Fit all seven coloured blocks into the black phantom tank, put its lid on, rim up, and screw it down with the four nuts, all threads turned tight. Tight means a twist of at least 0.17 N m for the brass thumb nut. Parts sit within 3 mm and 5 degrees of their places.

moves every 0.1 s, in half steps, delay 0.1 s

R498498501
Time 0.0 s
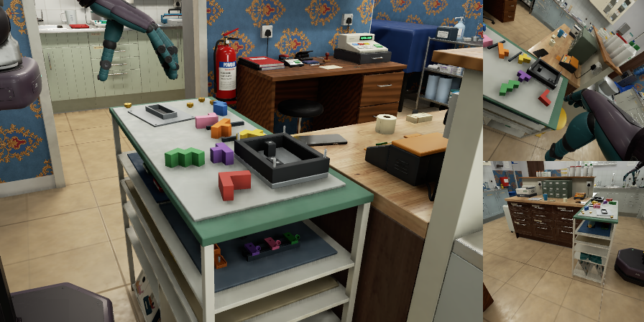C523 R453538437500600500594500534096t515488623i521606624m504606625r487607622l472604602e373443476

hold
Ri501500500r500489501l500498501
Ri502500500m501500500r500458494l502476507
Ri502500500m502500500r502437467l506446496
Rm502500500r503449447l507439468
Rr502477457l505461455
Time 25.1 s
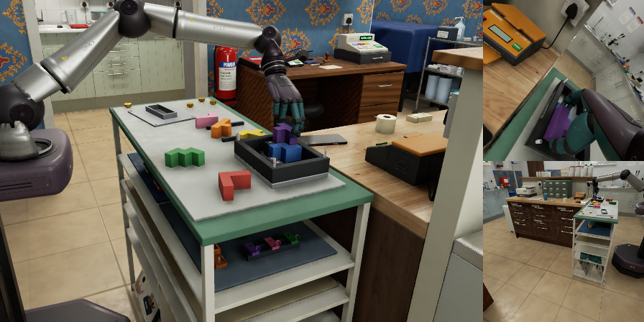C523 R530587507497600499542500409065t515506624i524586625m506586625r490543556l478542551e429522525

hold
hold
hold
hold
R499512498
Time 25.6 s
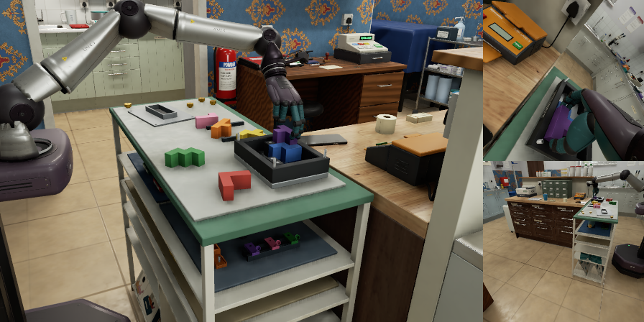C523 R530588507497600499542500409065t515506624i524586626m506586625r490543556l478542551e430522526

R499526498t502526497i499488499m500488498
R499524498t500509500i500496500m500496500
Rt500499500i500501500m500501500
R499502498t500497500i500503500m500503500
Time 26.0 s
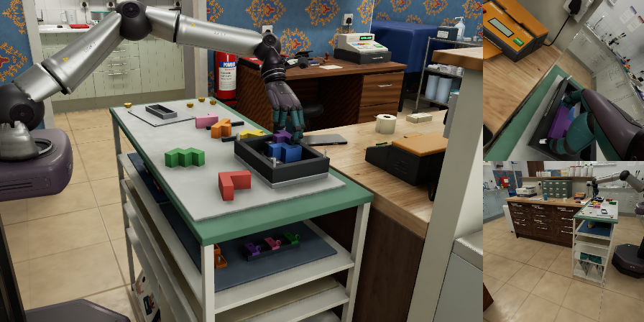C523 R530591507497600499542500409068t515505624i524587625m506587625r490543556l478542551e430523526

Rt500495500i500505500m500505500
Rt500494500i500507500m500507500r500500503l500499504
Rt500497500i500505500m500507500r500499504l500499503
Ri500502500m500506500r500498507l501498506
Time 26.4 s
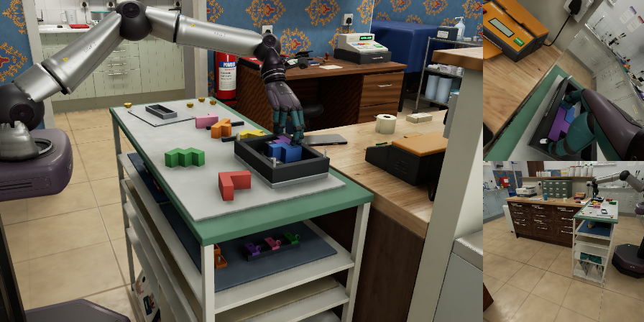C523 R530591507497600499542500409080t515499624i524594626m507593625r490542558l478541553e430523526

Rr500499504l500500503
Rr499500504l500500503
Rr500500502l500500502
Rt500501500m499500500r500500502
Rr500500502
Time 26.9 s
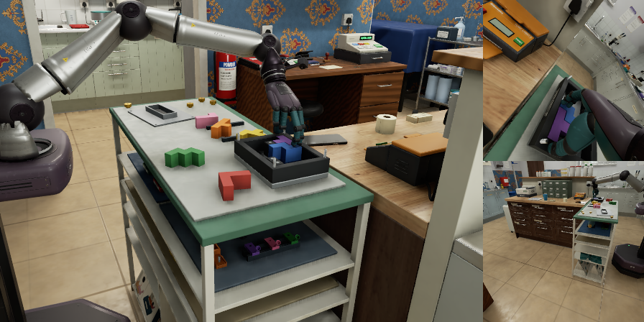C523 R530592507497600499542500409080t515500624i524594626m506596625r490541565l478540558e430523526

Rr500500502l501500501
Rm500499500r500499501
hold
Rm500498500l500499501
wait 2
R494466497500496500500m500498501
R486436496500488500500t500505500i500496500m500494501
R462432489502466499500m500495500
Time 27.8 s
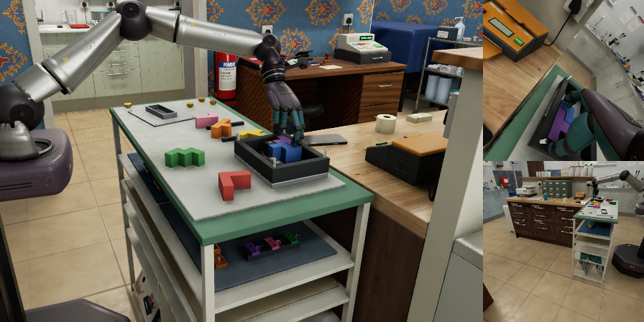C523 R530589507497600499544500410079t515500624i524594626m506593625r490540566l479539560e428520526

R435454481502440499500t500505500i500496500m500495500
R410478477503418501500t500505500i500496500m500495500
R395490475503406501500i500496500
R391498476504400498500t501500500i500501500m500500499
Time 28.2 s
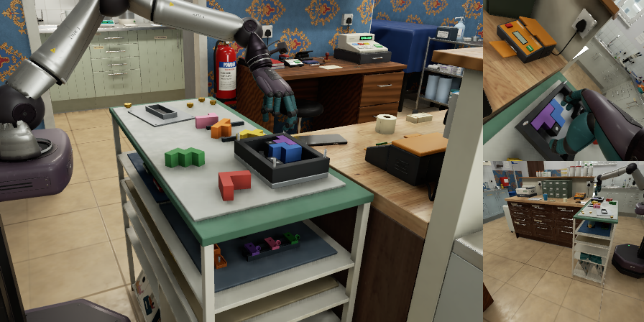C523 R516581504497600499578502438064t515507624i524587626m506586626r490540566l479539560e410500518

R390502474504398498500t501509500i499496500m500496499r500500499l500500499
R397502474502406499500t500501500i500498500m500499500r500500501l500501500
R408500478502414499500t500509500i500495500m500495500r500500499l500500499
R416498480502422499500t499497500i500499500m500501500r500500501l501500500
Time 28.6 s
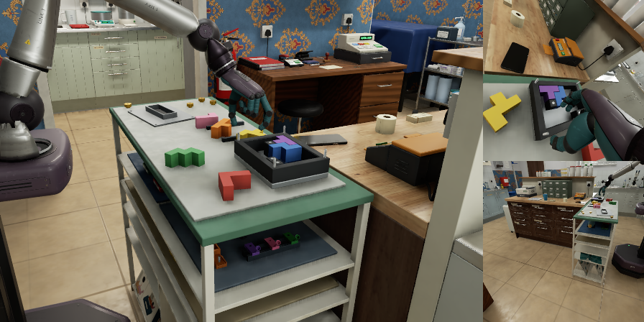C523 R498582500498600499600502491058t515512624i524585626m506583625r490540566l478539559e395486495

R421496482502426499500t500497500
R423496481502430499500i500501500
R426498481502430499500
R421498482503426501500
